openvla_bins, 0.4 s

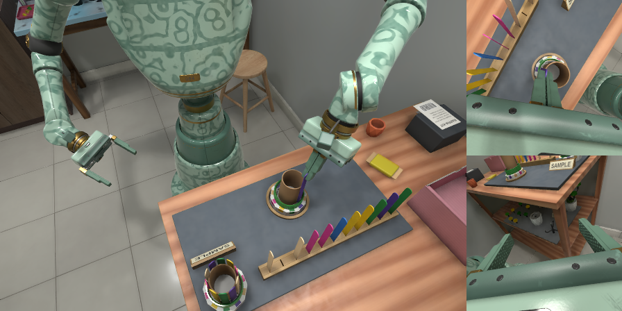R -341 33 792, 86 50 0, -45 77 -46, 110. L 174 42 603, -25 76 60, -66 -59 47, 0. Base. Camera 1495, -4 -59 -81

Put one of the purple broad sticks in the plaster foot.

128 128 128 128 128 128 255 128 133 135 128 128 128 0 128 128 128
